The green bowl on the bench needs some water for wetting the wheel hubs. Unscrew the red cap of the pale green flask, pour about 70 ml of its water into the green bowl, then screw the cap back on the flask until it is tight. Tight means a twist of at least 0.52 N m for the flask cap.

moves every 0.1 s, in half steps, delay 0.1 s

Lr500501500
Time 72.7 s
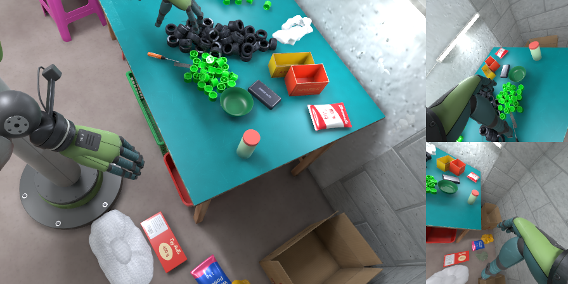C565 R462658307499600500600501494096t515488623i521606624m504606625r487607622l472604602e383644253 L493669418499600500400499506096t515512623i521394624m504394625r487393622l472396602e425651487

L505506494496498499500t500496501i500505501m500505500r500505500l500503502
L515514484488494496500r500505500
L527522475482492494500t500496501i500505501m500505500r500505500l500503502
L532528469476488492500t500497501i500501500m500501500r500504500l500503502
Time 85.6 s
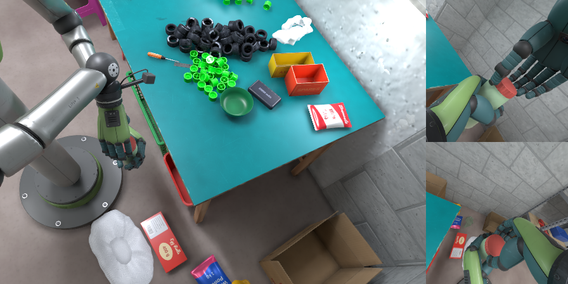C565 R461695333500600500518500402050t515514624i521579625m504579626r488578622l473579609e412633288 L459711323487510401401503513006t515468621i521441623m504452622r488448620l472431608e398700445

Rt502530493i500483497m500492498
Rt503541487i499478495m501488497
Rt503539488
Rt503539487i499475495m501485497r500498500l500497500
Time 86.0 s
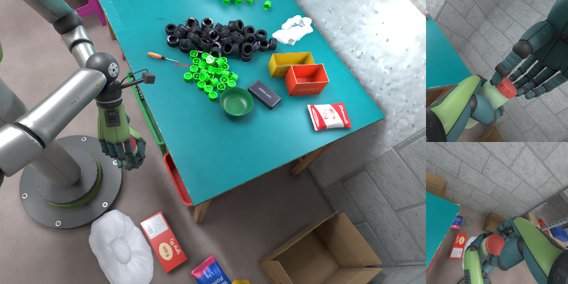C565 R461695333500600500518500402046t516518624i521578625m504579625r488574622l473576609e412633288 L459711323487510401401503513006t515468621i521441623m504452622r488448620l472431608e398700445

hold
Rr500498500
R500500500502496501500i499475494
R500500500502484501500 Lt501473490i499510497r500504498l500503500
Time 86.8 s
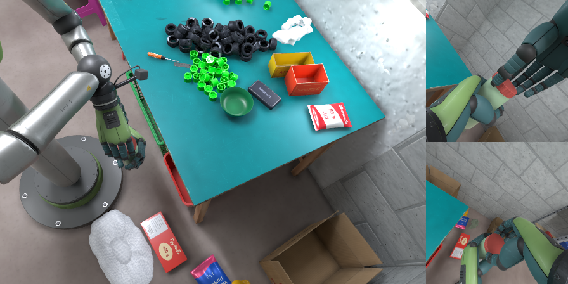C565 R461696333500600500538500408045t521518624i521578626m503577626r488571622l473573609e410634285 L459711323488511401401503513006t515468621i520441623m504452622r488448619l472432608e398700445

R500498500500462500500
R500498500500460500500t491538487m502488496
R502500501501460498500t488538487i501474494 Lt501474490i501511497r500502500l501503500
R500500503501460498500t485538487
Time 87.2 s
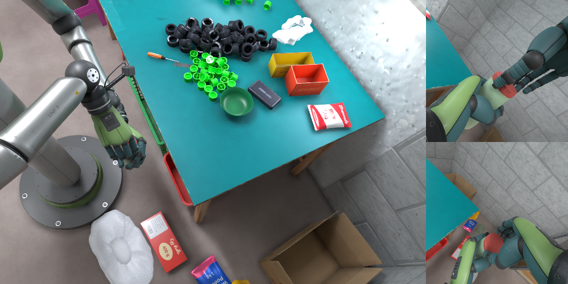C565 R461696333499600500562500421043t527519624i519579625m502576625r488571622l473573609e408632279 L459711323489510401401503512005t515467621i520441623m504452622r488449619l472433608e397700445

R502498501500458500500e483496469
R500498500500458500500t483538486e482494468 Lt501476491i499509498m501501500r501503499
R498500499501460498500t482537486m503488496
R498500499498458499500 L497500500
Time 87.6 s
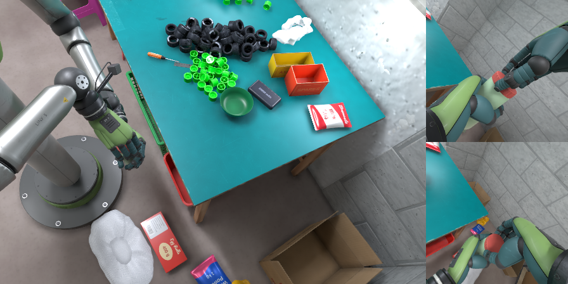C565 R461695333500600500580500441042t527520624i520578626m502576625r488571622l473573609e404631273 L459711323489510401401503511005t516467621i521441623m505452622r488449619l472433609e396701444

R500500500498458499500
R501500498500458500500
R501500498500460500500
R501500496500474500500t488538486i500478494m503484496r500494498 Li500511496r500501500
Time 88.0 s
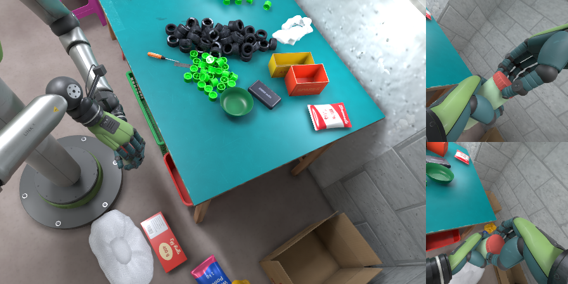C565 R461695333500600500594500466044t513518624i522575625m504579625r488574622l473573609e401629267 L459711322489511401401503512005t515467621i521441623m505453622r488450619l472433609e396701444

Rt497538487i499481495m502484496
R500500493498498499500t501539488i498483496
Rt505539488i498485496m499485496r501492498e500492497
Rt507539488
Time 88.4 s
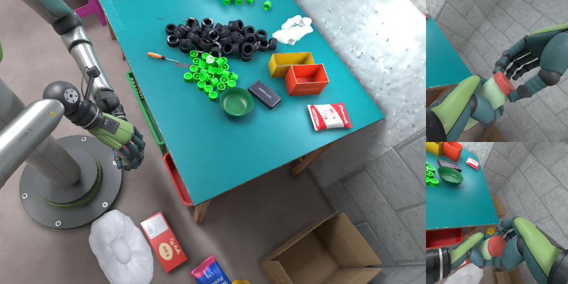C565 R461695334500600500596500474044t505517623i523573625m507579625r487575622l473573609e399629265 L458711322487511401401503513004t515467621i521442622m505453622r488449619l473434609e398700444

hold
Rt505531492i498488497m500488497r500495499
R502500494500502500500t501511498i499496499m500496499r500498500
Rt498500500i500501500m500501500r500501500l500501500
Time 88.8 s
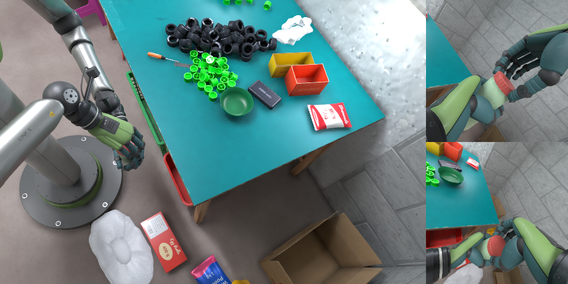C565 R461695333500600500597500474045t507517624i523573625m506579625r488574622l473573609e399628265 L458711322487511401401503513005t515467621i521442622m505453622r488449619l473434609e398700445

Rt498499500i500501500r500502500l500502500 Lt502474490i499508498l501502500
Rt498499500i500501500m500502500r500503500l500503500
Rt498499499i500502500m500503500r500503500l500503500
Rt500495499i500505500m500506500r500506500l500507500
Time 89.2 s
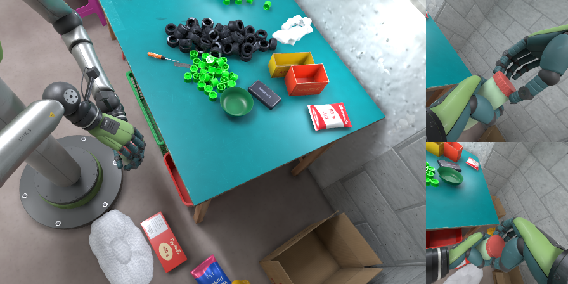C565 R461695333500600500597500474050t506513624i524575625m506581625r488577622l473576609e399628264 L459711322487511401401503513005t515467621i520442622m505453622r488449619l473434609e398700445

Rt505492500i498510500m499507500r500508500l501508500 Li500510498
Rt507495501i498511500m499504500l500509500
Rt507499501i498505500m498500500
Ri499500501m499497500 L500498500497500500500
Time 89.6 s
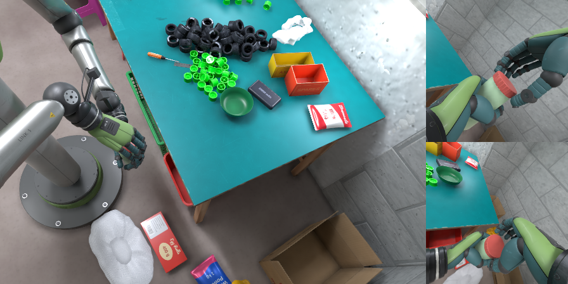C565 R461695333500600500596500473065t511507624i522586625m505587625r487585622l473586609e399628264 L459711323487510401401503513005t515467621i521441623m505453622r488449619l473434609e398700445

R497500500 L501496496490500500500
R497500498t501501500i500498500 L502496491483500499500
L500496493
L500498497496500499500
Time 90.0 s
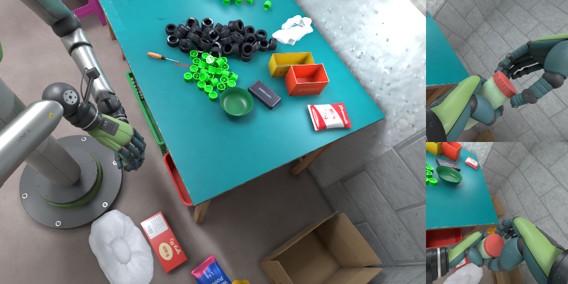C565 R461695332500600500596500473061t514508624i521584626m504585626r487585622l472587609e399628264 L459710322487502401401504513005t515467621i521440624m505453622r488449619l473434609e397701443

Rt501501500
Rt501506500i500495500m500495500r500495500l500495500
Lt503475491l500502500
Rt500506500i500495500m500495500r500495500l500496500
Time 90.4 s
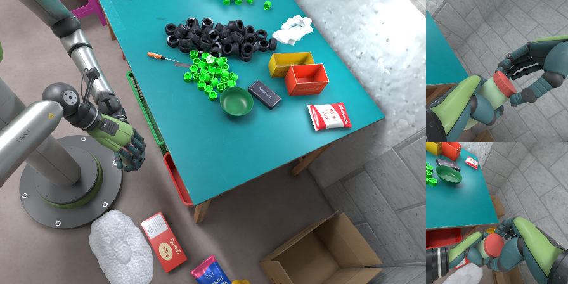C565 R461695332500600500596500473055t515511624i521581625m504582626r487583622l472584609e399628264 L459710322487501401401505513005t515467621i521440624m505453622r488449619l473434609e397701442

Rt500504500i500495500m500495500r500495500l500496500
Rt500499500i499500500m500495500r500495500l500496500
Rm500494500r500495500l500496500 Lr499500500
Rt501515498i500493499m500497499r500496500l500496500
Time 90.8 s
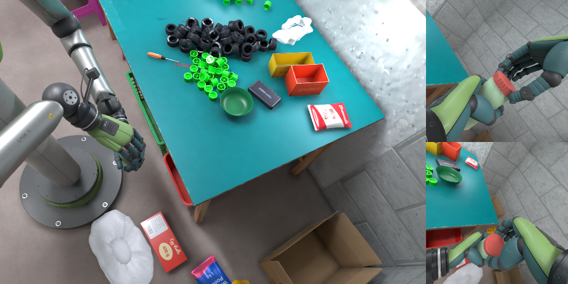C565 R461695332500600500596500473050t515513624i521579625m504577626r488577622l472579609e399628264 L459710322487501401401505513005t516467622i521441623m505453622r488449619l473434609e397701442

Rt502531494i500484498m500493498
Rt504542487i500478495m500489496
Rt504539488m500487496
Rt504539487i499475494m500485496r500497500l500497500
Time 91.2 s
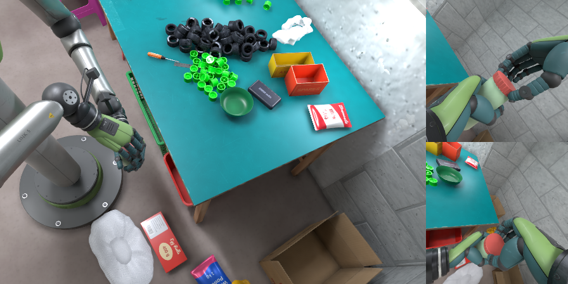C565 R461695332500600500596500473045t515518624i521578625m504578626r488573622l472575609e399628264 L459710322487501401401505513005t516467622i521440624m505453622r487449620l472434609e397701442

hold
hold
hold
R500498500500476500500 L498498499501502498500
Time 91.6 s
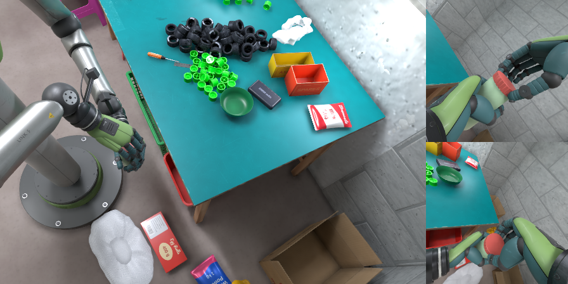C565 R461695332500600500596500473045t515518624i521578625m504577625r488571622l472573609e399628264 L459710322487501401401505513005t516467621i521440623m505453622r487449620l472434609e397701442

R500498500500446500500 L498498499501506498500
R497500500500424500500e468472460 L497500498503510500500
R497500500500412500500e471460465 L496500499502512501500
R497500500500418500500e483448479 L497498500500510500500
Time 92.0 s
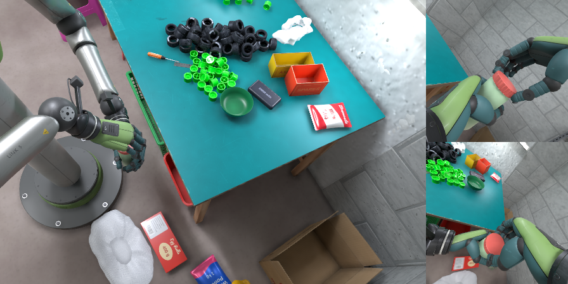C565 R460695332500600499599500516045t515518624i521579625m503577626r488571622l472573609e394625258 L458710321481501402402505519005t516467621i521441623m505453622r487449620l472434609e402700444

R497500500502430501500e495446494 L500498500501510498500
R499498502502438501500 L500498500502508501500
R500500500500440500500 L500498500502508501500t501475491i500511496r501500500l501502499
R500500500501444498500 L500498500502508501500
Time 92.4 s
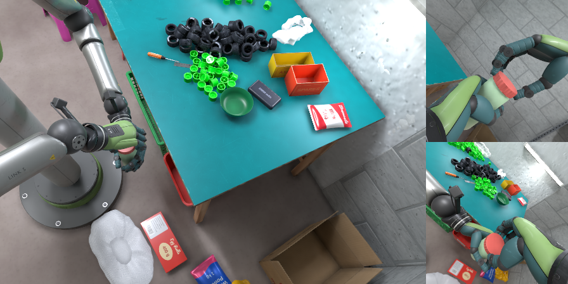C565 R460695332499600500577501564045t515518624i521579625m503577626r488571622l472573609e392614256 L457710322475501403403505525005t516467622i521441623m505453622r487449620l472434609e408697447

R502498501501446498500e492554491 L500498500502508501500
R499498502500442500500e489590491 L498500499502510501500t503475491i499509498r500502499
R499498502501432498500e495610506 L498500499500510500500
R500500500501420498500e508600526 L497500500500510500500
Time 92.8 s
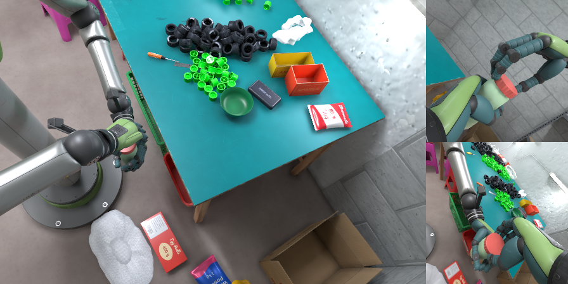C565 R461695332500600499544501590045t515518624i521579625m503577626r488571622l472573609e392623256 L457710322469501405405505531005t515467621i521442623m505453622r488448620l473434608e413695449

R498500499500412500500 L497500500502512501500
R499500502500404500500 L497500500502514501500
R499498502500400500500 L500498500500514500500
R500500500500398500500e560494586 L499498502500514500500
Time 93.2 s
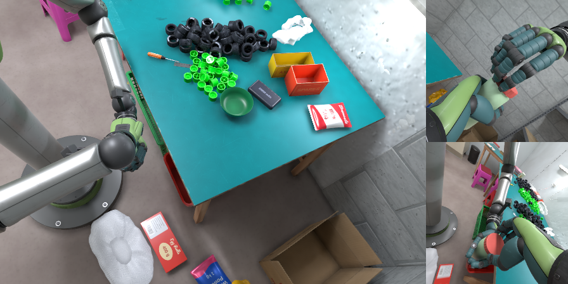C565 R461695332500600500478500598045t515518624i521579625m503577626r488571622l472573609e397637264 L456710322461502408408505539005t515467621i521441623m505453622r488449619l473434608e420691450

R500500500499396502500e559484594 L499500502500514500500i500512496r500501500l500501500
R499498502499398502500e552482596 L499500502500516500500
R500496500499398502500e543480591 L499498502500516500500
R500496500497398500500e535478585 L502498501500514500500t503475491i499509497e528484496
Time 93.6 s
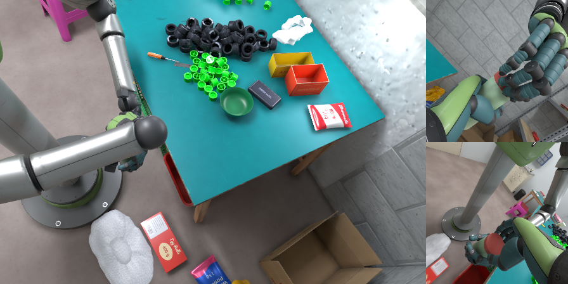C565 R461695332500600501417500556045t515518624i521579625m503577626r488571622l472573609e409635283 L455710322452501412412505548005t515467622i522442623m505453622r488448620l473434608e428687451

R500496500497404500500e525478570 L500500503502512501500e524486496
R500494497497416500500 L500500503502512501500e525484497
R500494497497432500500t501539487m502485496 L502500501500510500500e524486496
R500496500497448500500 L502498501500508500500
